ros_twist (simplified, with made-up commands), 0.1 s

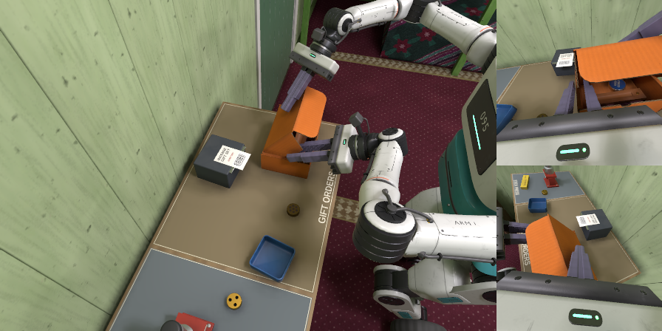R 579 -114 154, 40 63 -67, 84 -54 0, 0. L 538 2 96, 89 -7 -45, -8 -100 0, 22. Base. Camera 494 585 842, 17 -56 -81, -97 -23 -4

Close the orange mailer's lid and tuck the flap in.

right_twist: {linear: {x: 0.000, y: 0.000, z: 0.000}, angular: {x: 0.00, y: 0.00, z: 0.00}}
right_gripper: {position: 0.000}
left_twist: {linear: {x: 0.000, y: 0.000, z: 0.000}, angular: {x: 0.00, y: 0.00, z: 0.00}}
left_gripper: {position: 0.022}
cmd_vel: {linear: {x: 0.000, y: 0.000}, angular: {z: 0.00}}
